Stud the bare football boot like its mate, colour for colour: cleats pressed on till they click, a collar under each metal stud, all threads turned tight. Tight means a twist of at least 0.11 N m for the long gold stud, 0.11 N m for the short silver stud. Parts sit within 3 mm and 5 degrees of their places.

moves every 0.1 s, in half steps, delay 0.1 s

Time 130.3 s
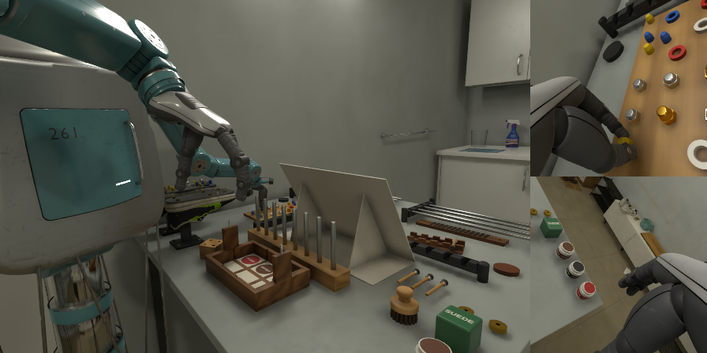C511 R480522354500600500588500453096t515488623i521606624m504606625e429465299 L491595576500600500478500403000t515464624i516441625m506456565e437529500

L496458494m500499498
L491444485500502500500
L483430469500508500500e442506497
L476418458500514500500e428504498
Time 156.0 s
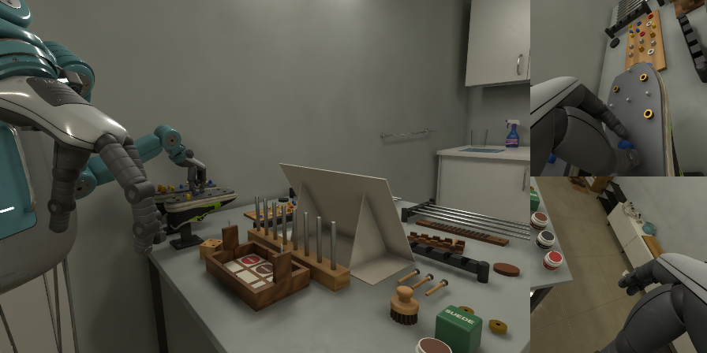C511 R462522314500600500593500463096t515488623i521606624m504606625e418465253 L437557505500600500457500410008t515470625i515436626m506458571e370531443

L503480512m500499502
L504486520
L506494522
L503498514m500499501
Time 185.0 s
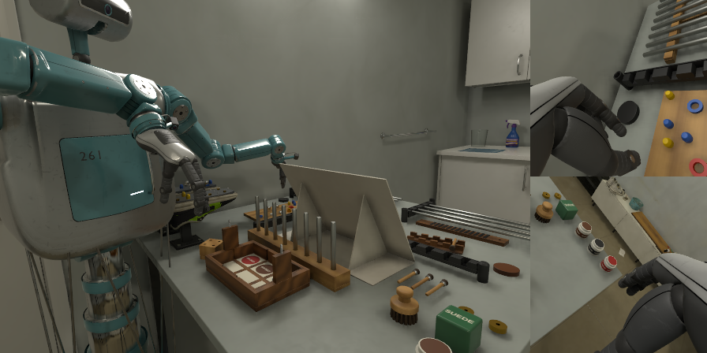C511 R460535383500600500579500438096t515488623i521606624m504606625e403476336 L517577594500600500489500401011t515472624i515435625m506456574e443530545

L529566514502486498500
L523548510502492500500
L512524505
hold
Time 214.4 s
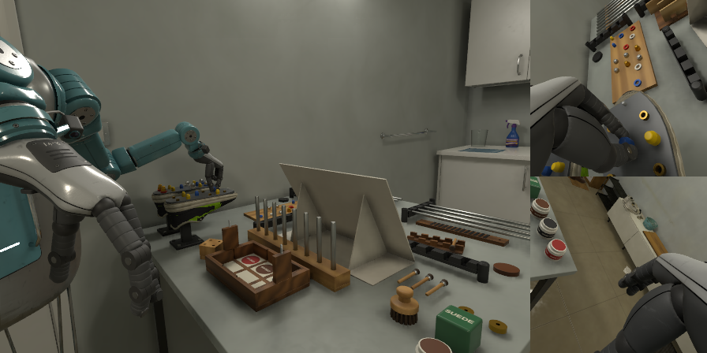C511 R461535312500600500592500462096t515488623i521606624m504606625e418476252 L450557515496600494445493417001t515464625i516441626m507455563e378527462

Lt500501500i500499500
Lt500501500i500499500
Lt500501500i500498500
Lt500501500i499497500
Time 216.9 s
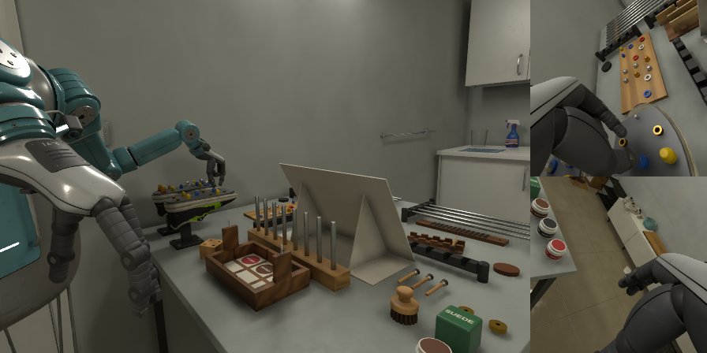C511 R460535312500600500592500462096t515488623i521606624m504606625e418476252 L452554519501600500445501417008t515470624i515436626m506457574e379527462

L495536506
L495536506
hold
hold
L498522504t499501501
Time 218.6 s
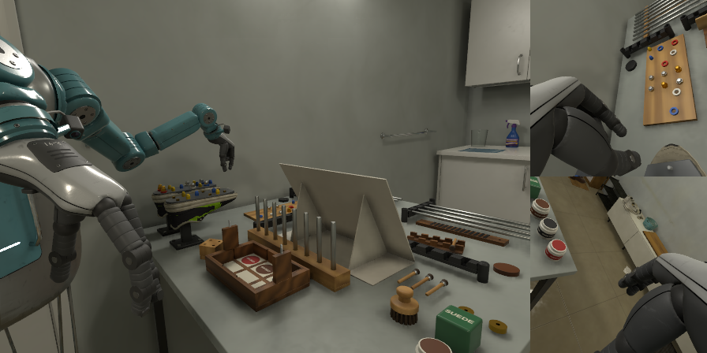C511 R461535313500600500592500462096t515488623i521606624m504606625e418476252 L461541530500600500463500407011t515472625i515435626m506457574e393518471

hold
hold
B499503499
B497509496
B493518492
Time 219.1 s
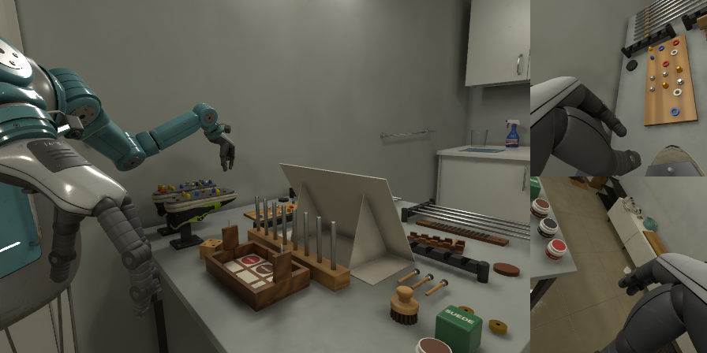C511 R461535313500600500592500462096t515488623i521606624m504606625e418476252 L461541530500600500463500407011t515472625i515435626m506457574e394518472

B490527489
B487536485
B485544482
B482551479
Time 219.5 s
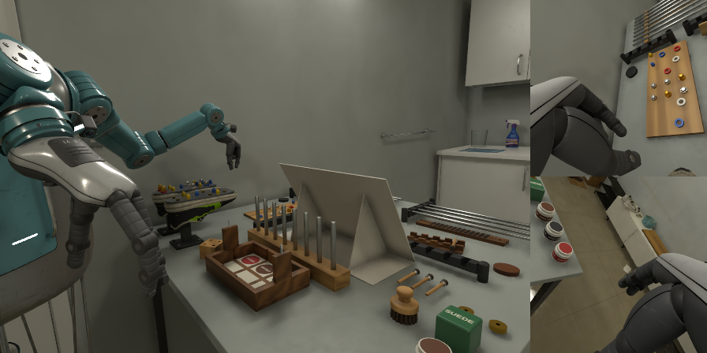C511 R460535321500600500591500459096t515488623i521606624m504606625e415476262 L468541538500600500460500408012t515472625i515435626m506457574e398518482

B480556476
B479560474
B479562474
B478563473
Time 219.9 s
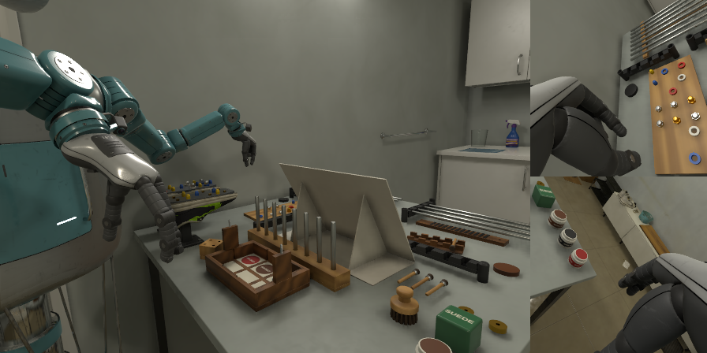C511 R459535340500600500588500452096t515488623i521606624m504606625e410476284 L482541556500600500454500411012t515472625i515435626m506457574e409518505

B478563473
B479562474
B480559475
B481554477
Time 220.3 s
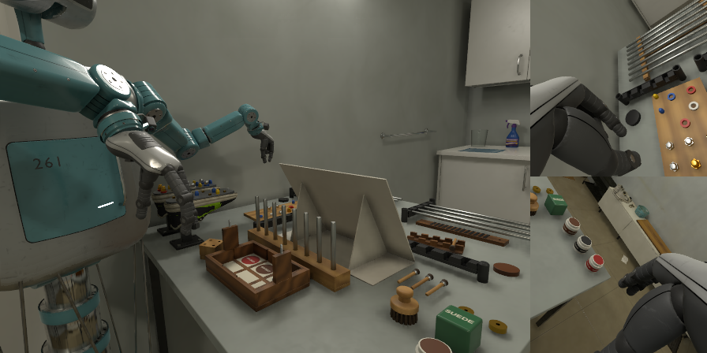C511 R460535362500600500584500445096t515488623i521606624m504606625e407476310 L501541576500600500447500415012t515472625i515435626m506457574e424518531

B483548480
B485541483
B488534485
B491525489
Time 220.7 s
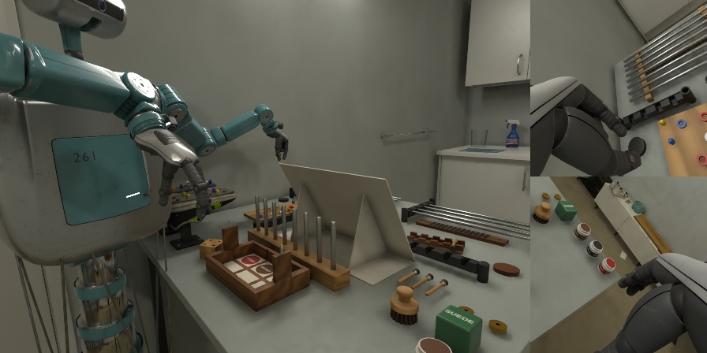C511 R462535380500600500580500440096t515488623i521606624m504606625e406476331 L516541590500600500442500419012t515472625i515435626m506457574e436518550

B495516493
B498506497
hold
hold
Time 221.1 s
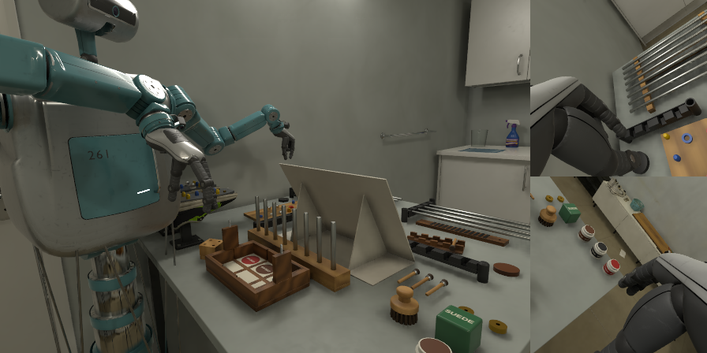C511 R463535386500600500579500438096t515488623i521606624m504606625e406476338 L523541594500600500440500420012t515472625i515435626m506457574e441518556

hold
hold
hold
hold
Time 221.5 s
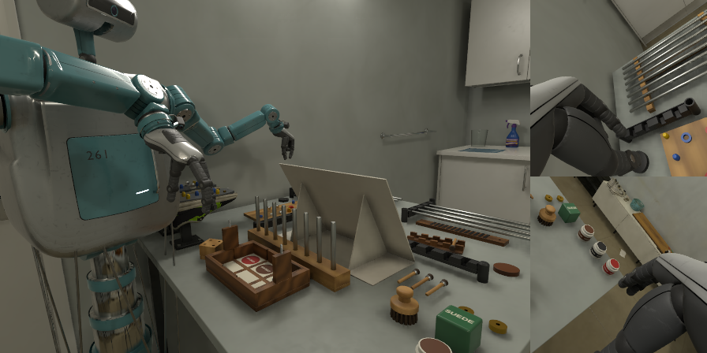C511 R463535385500600500579500438096t515488623i521606624m504606625e405476338 L522541594500600500440500420012t515472625i515435626m506457574e441518556

L502518504
L507540509500502500500
L509566513500506500500
L511580515500508500500
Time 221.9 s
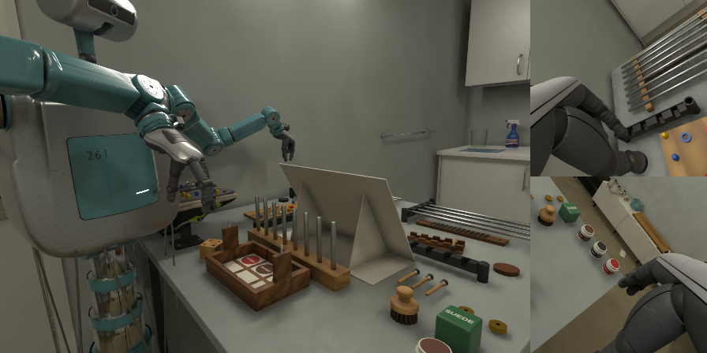C511 R463535385500600500579500438096t515488623i521606624m504606625e405476338 L523545595500600500439500421012t515472625i515435626m506457574e441519555

L511592515500510500500
L511598515500510500500
L509602515500510498500
L509600515502512498500
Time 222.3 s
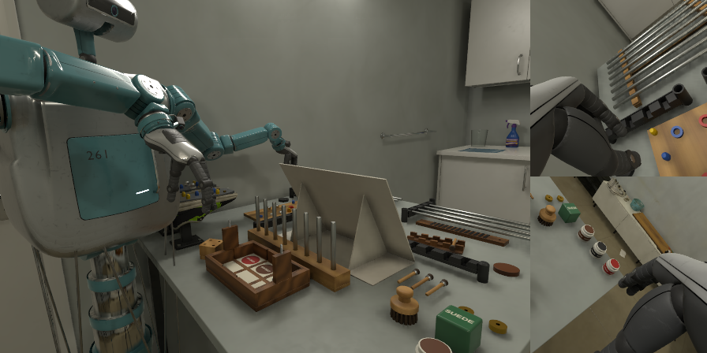C511 R463535385500600500579500438096t515488623i521606624m504606625e405476338 L525563598499600499434499425012t515472625i515435626m506457574e442523553

L509592513502510500500
L509580511500508500500
L509562511
L507546511502502498500
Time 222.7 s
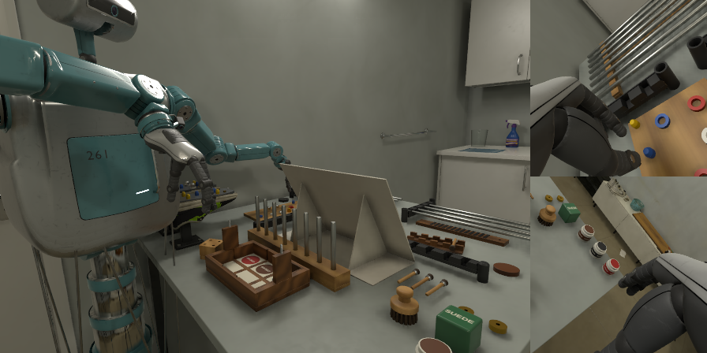C511 R463535385500600500579500438096t515488623i521606624m504606625e405476338 L527583601499600500429499430012t515472625i515435626m506457574e447527549

L505526508
hold
L500500500500500500500
hold
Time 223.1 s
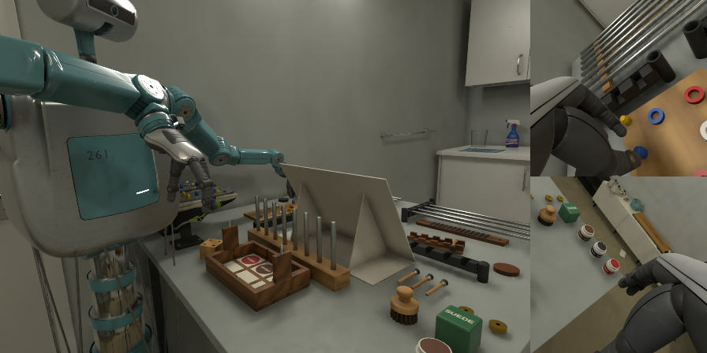C511 R463535385500600500579500438096t515488623i521606624m504606625e405476338 L528589602500600500428501430012t515472625i515435626m506457574e450528548

hold
L500510500
L498520500
L498524498
L500524498
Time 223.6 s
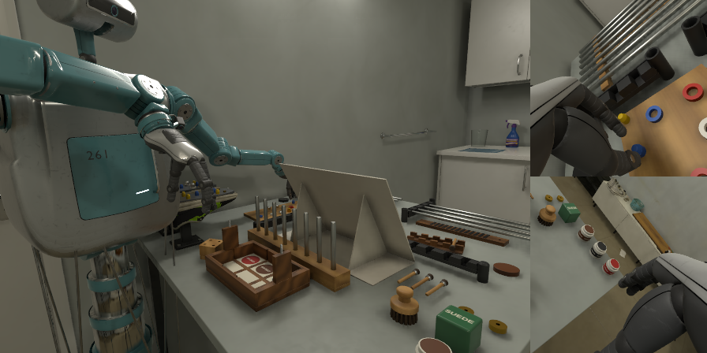C511 R463535385500600500579500438096t515488623i521606624m504606625e405476338 L528591602500600500428500430012t515472625i515435626m506457574e451528547

L500520500
L500514500
L500510500
L500508500
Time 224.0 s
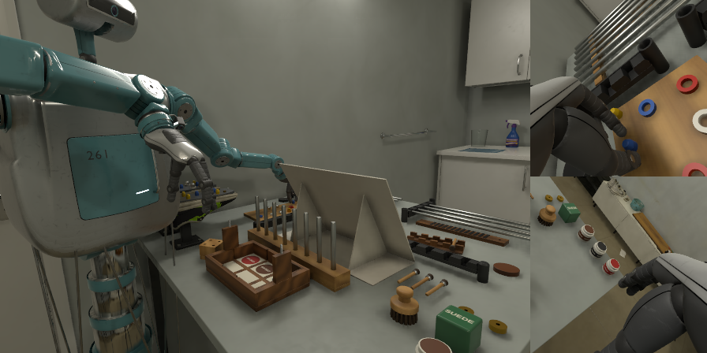C511 R463535385500600500579500438096t515488623i521606624m504606625e405476338 L528595602500600500428500430012t515472625i515435626m506457574e452529546

hold
hold
Lt500496500i500504500
Lt500493500i500506500
Li500507500
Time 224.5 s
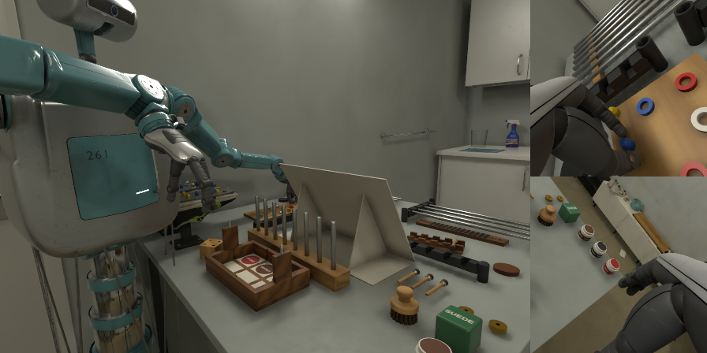C511 R463535385500600500579500438096t515488623i521606624m504606625e405476338 L528596602500600500428500430011t515472625i515435626m506457574e453529546

Lt500494499i501508499
Lt500494500i501508500
Lt501495498i501506498
Lt502490497i502510496m500500497
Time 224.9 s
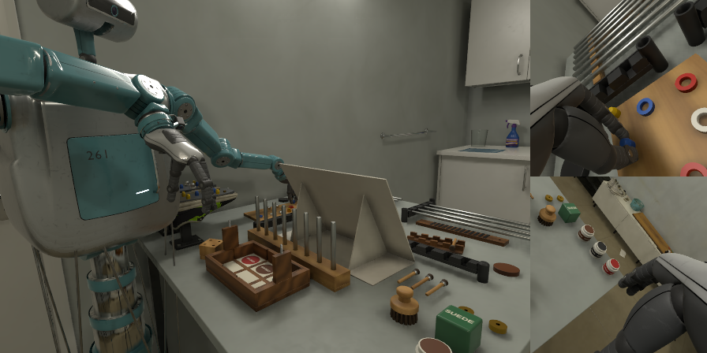C511 R463535385500600500579500438096t515488623i521606624m504606625e406476338 L528596602500600500428501430002t515467625i516441627m506457574e453529546

Lt502485495i503514494
Lt501489497i501509497m500500497
Lt500493498i500505498m500500497
Lm500500497
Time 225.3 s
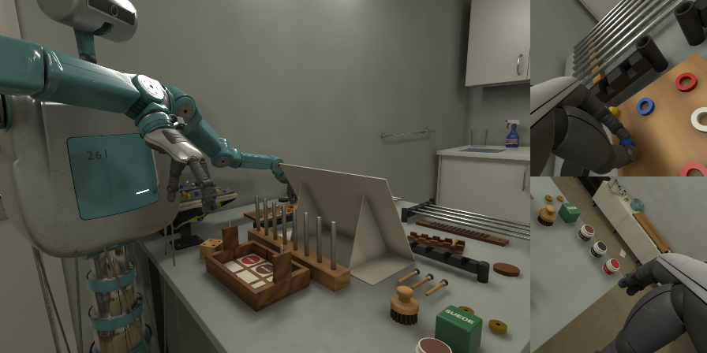C511 R463535385500600500579500438096t515488623i521606624m504606625e405476338 L528596602500600500428500430001t515466625i516443626m506457571e453529546

Lm500500497
Lm500500497
hold
L500498502
L500494502
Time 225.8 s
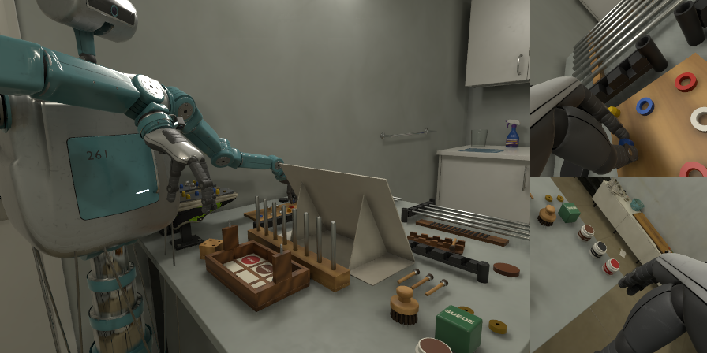C511 R463535385500600500579500438096t515488623i521606624m504606625e405476338 L528596602500600500428500430001t515466625i516442626m506456567e453529546

L500486500
L500482500
L500472498
L500458496
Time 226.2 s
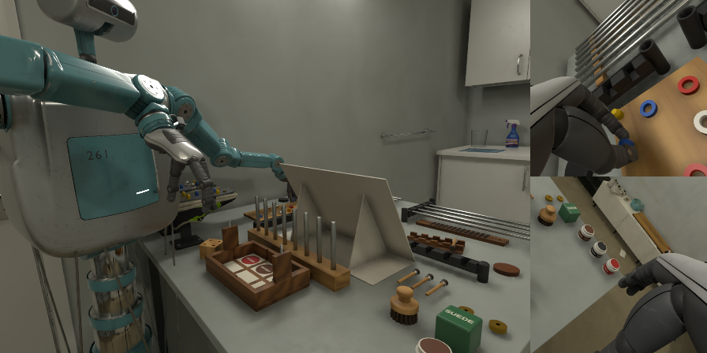C511 R463535385500600500579500438096t515488623i521606624m504606625e406476338 L528594602500600500428500430001t515466625i516442626m506456566e452529546

L497438492500504500500e468484521
L495418482500506500500
L492404475498510500500
L492398473498512500500t501492498i501507498m500499499
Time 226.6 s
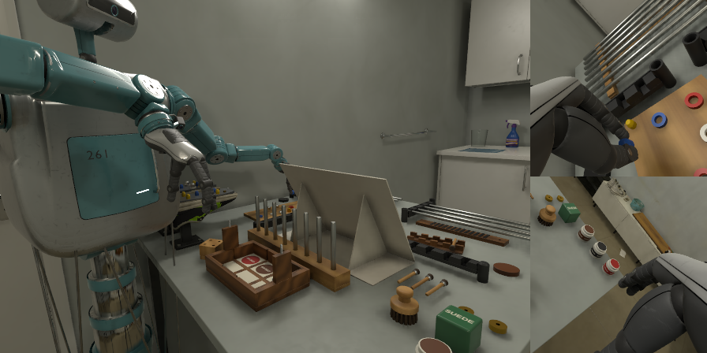C511 R463535385500600500579500438096t515488623i521606624m504606625e405476338 L527581600500600501427501432001t515466625i516442626m506456566e445526550

L492394473500512500500t501491497i501509497m500499498
L492392471500512502500t501490497i501510497m500499498
L490398471500512502500t501489496i502511496m500499498
L492404473498512500500t501488496i502513496
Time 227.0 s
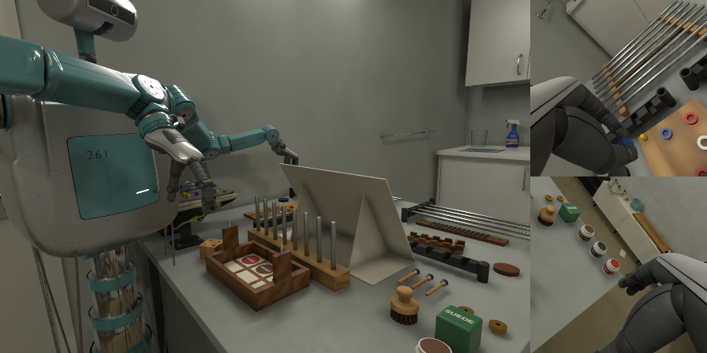C511 R463535385500600500579500438096t515488623i521606624m504606625e405476338 L525560594500600500421501438002t515465624i516442626m507455565e439521554

L492420477498508500500t501487495i502513495m500500499
L494440476500506500500
L497464482t501489496i502511496m500500499
L499484492t501493498i501506498
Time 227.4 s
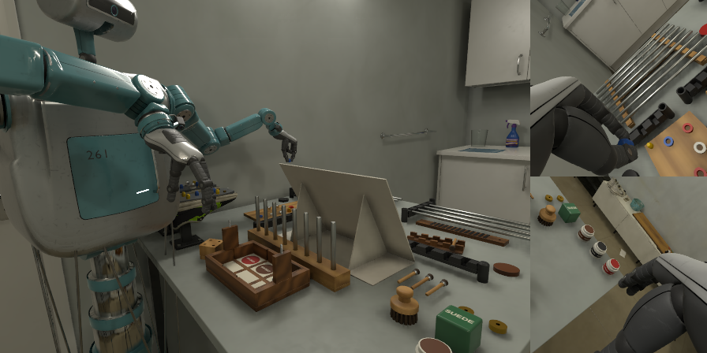C511 R463535385500600500579500438096t515488623i521606624m504606625e405476338 L524543589500600500417501444001t515465624i516443625m507455563e437517557

Lt501494499i501505499m500501500
Lm500501501
Li501506498m500501502
B500499500
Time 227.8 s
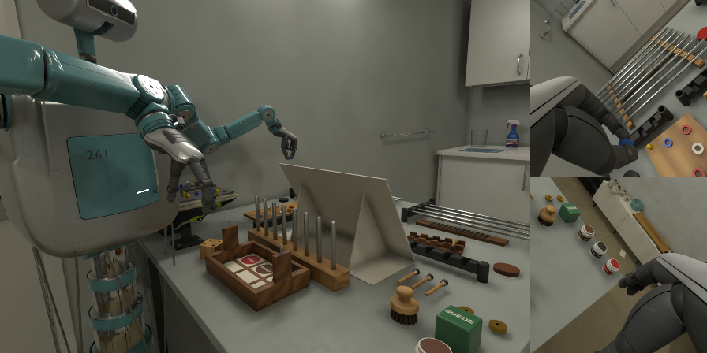C511 R463535385500600500579500438096t515488623i521606624m504606625e405476338 L523541588500600500417500444002t515465624i516441626m507455563e437517557

B502495502
B505487506
B508478510
B511469514
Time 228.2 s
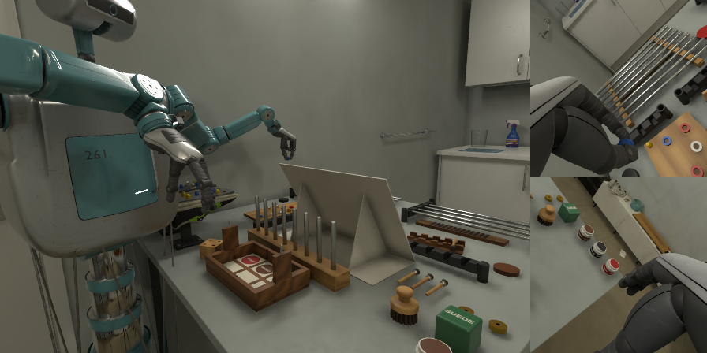C511 R463535384500600500579500439096t515488623i521606624m504606625e406476336 L522541587500600500418500443002t515466625i516442625m507456565e436517555

L498498496 B515460517
B517453520
B519448523
B522444525
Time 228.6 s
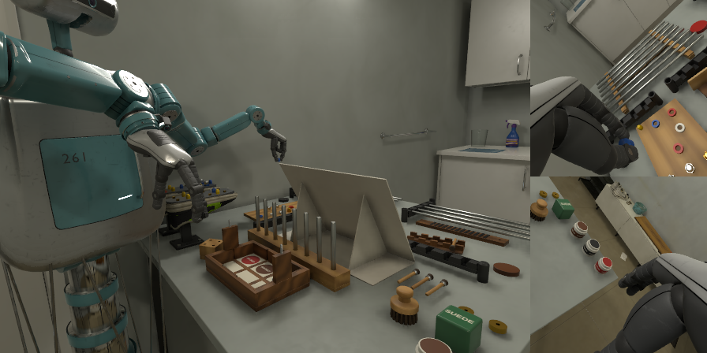C511 R461535371500600500582500443096t515488623i521606624m504606625e406476320 L509541577500600500421500439002t515466625i516442625m507456565e425517540

B523440527
B524437528
B524437528
B524438527
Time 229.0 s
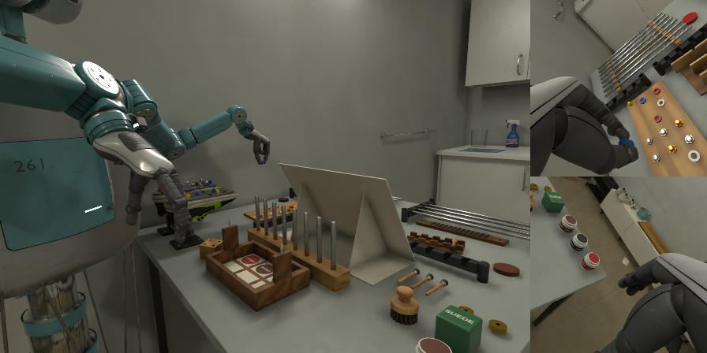C511 R459535350500600500587500450096t515488623i521606624m504606625e408476296 L491541560500600500426500433002t515466625i516442625m507456565e409517517

B523440526
B522443525
B520447524
B517453521
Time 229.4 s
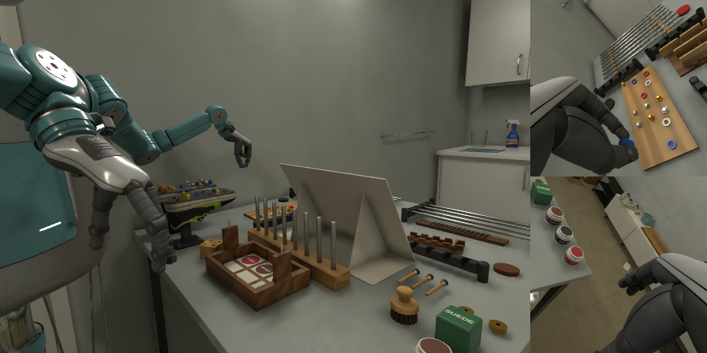C511 R459535329500600500590500457096t515488623i521606624m504606625e413476271 L473541540500600500432501427002t515466625i516442625m507456565e396517491

B514460518
B512468514
B509477510
B505486506
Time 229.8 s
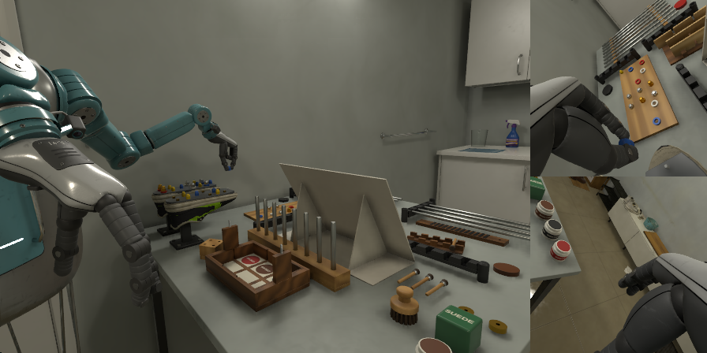C511 R459535315500600500593500462096t515488623i521606624m504606625e417476254 L462540527500600501436501423002t515466625i516442625m507456565e387517473

B502494503
hold
hold
hold
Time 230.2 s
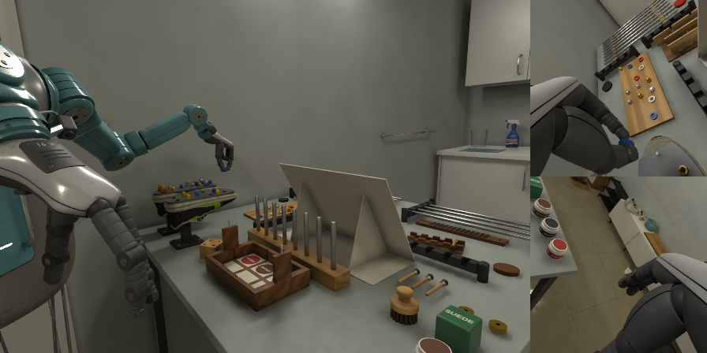C511 R460535312500600500593500463096t515488623i521606624m504606625e418476251 L460541524500600500437501423002t515466625i516442625m507456565e386517469

hold
hold
hold
L506522500500504500500
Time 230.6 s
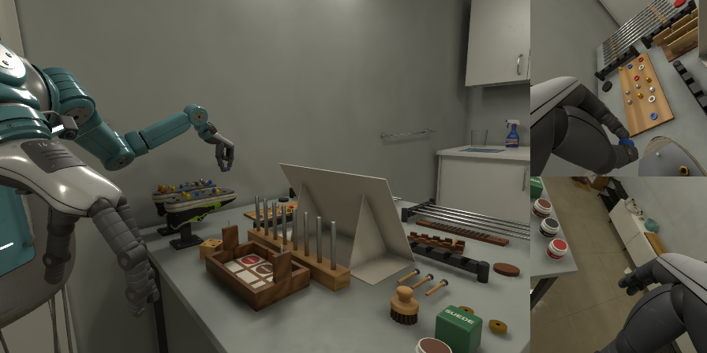C511 R460535312500600500593500463096t515488623i521606624m504606625e418476251 L460541524500600500437500423002t515466625i516442625m507456565e386517470

L510542499500510500500
L508552499
L504548500498506500500
L502530498
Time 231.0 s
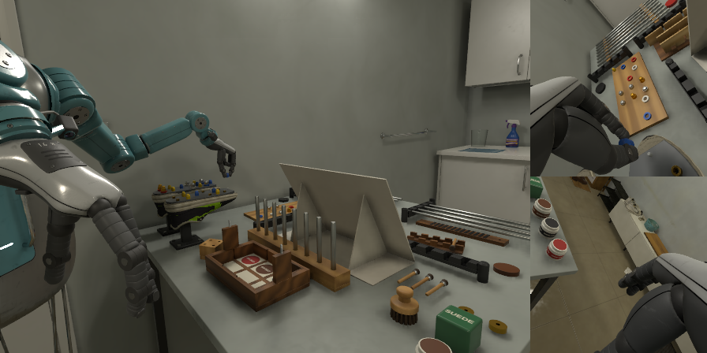C511 R460535312500600500593500463096t515488623i521606624m504606625e418476251 L461548524500600500433500425002t515466625i516442625m507456565e386519468

hold
L500500500
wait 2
L500500500
L500502500
L502512498
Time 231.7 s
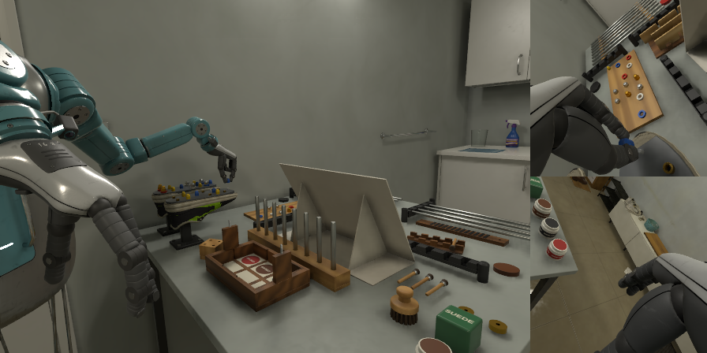C511 R460535312500600500593500463096t515488623i521606624m504606625e418476251 L462551524500600500432500426002t515466625i516442625m507456565e386520468

L502522498
L502524498
L500518498
L500512498
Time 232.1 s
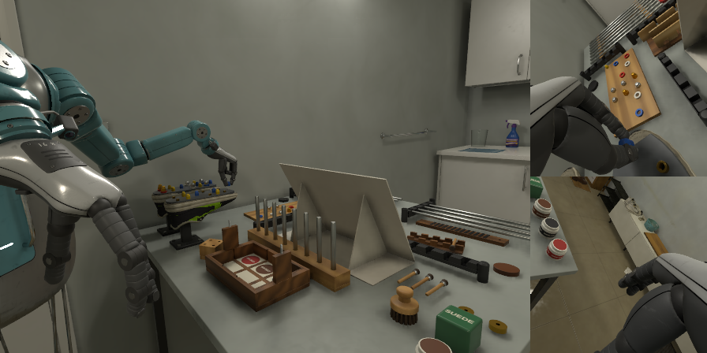C511 R460535312500600500593500463096t515488623i521606624m504606625e418476251 L462555523500600500432500426002t515466625i516442625m507456565e386522467

L500508500
L500508500
L500506500
L500506500
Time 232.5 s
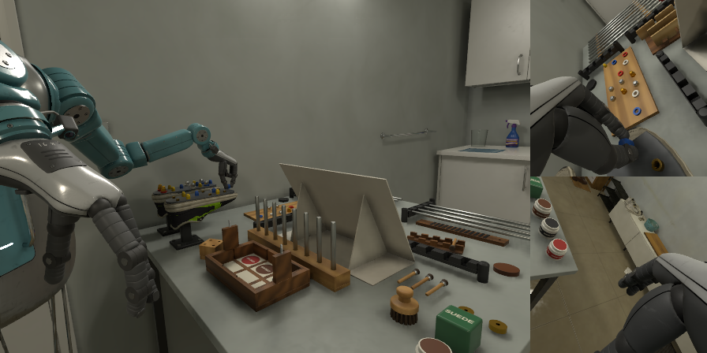C511 R460535312500600500593500463096t515488623i521606624m504606625e418476251 L462557523500600500432500427002t515466625i516442625m507456565e386522466

Lt501495498i500504499
Lt500498500i500501500
Lt500501500i500499500
Lt500501500i500499500
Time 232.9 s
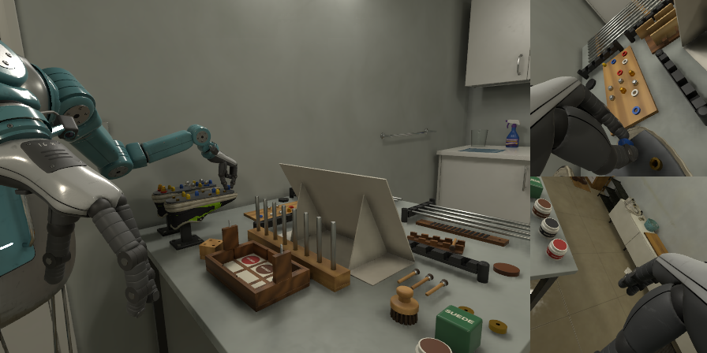C511 R460535312500600500593500463096t515488623i521606624m504606625e418476251 L462558523500600500432500426002t515466624i516441626m507456565e386523466

Lt500502500i500498500
Lt500502500i500498500
Lt500504500i500497500
Lt500502500m500500502
